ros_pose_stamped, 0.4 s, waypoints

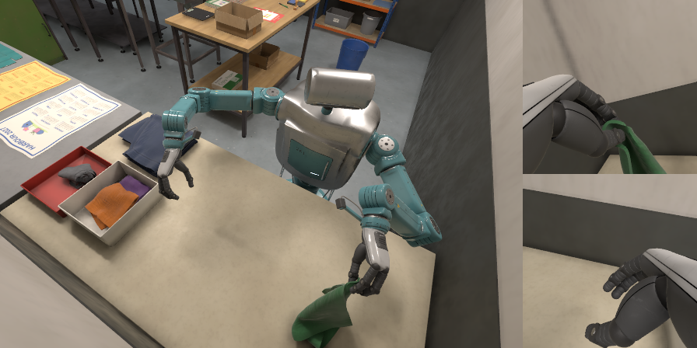R 651 -254 1003, 9 56 -83, 100 -8 5, 49, tips 15 15 124, 21 78 126, 4 79 125. L 657 304 1097, 68 -2 -73, -62 -55 -56, 0, tips 17 -42 123, 21 -57 125, 4 -53 123. Base. Camera 917 165 1684, -55 -28 -79, -54 84 7
right_pose: {position: {x: 0.6514, y: -0.2545, z: 1.0027}, orientation: {x: -0.696, y: -0.654, z: -0.233, w: 0.181}}
right_gripper: {position: 0.0487}
right_thumb: {thumb_x: 0.0150, thumb_y: 0.0148, thumb_z: 0.1243}
right_index: {index_x: 0.0211, index_y: 0.0784, index_z: 0.1255}
right_middle: {middle_x: 0.0040, middle_y: 0.0787, middle_z: 0.1253}
left_pose: {position: {x: 0.6573, y: 0.3043, z: 1.0970}, orientation: {x: -0.819, y: 0.444, z: -0.325, w: 0.165}}
left_gripper: {position: 0.0000}
left_thumb: {thumb_x: 0.0172, thumb_y: -0.0416, thumb_z: 0.1227}
left_index: {index_x: 0.0214, index_y: -0.0566, index_z: 0.1248}
left_middle: {middle_x: 0.0038, middle_y: -0.0530, middle_z: 0.1227}
base: {forward: 0.0000, left: 0.0000, turn_left: 0.000}

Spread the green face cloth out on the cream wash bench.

right_pose: {position: {x: 0.6307, y: -0.2355, z: 1.0063}, orientation: {x: -0.679, y: -0.626, z: -0.300, w: 0.240}}
right_gripper: {position: 0.0483}
right_thumb: {thumb_x: 0.0152, thumb_y: 0.0150, thumb_z: 0.1243}
right_index: {index_x: 0.0212, index_y: 0.0782, index_z: 0.1255}
right_middle: {middle_x: 0.0040, middle_y: 0.0780, middle_z: 0.1253}
left_pose: {position: {x: 0.6416, y: 0.2524, z: 1.1374}, orientation: {x: -0.780, y: 0.514, z: -0.304, w: 0.188}}
left_thumb: {thumb_x: 0.0177, thumb_y: -0.0577, thumb_z: 0.1157}
left_index: {index_x: 0.0204, index_y: -0.0450, index_z: 0.1205}
left_middle: {middle_x: 0.0040, middle_y: -0.0525, middle_z: 0.1220}
base: {forward: 0.0000, left: -0.0006, turn_left: 0.000}
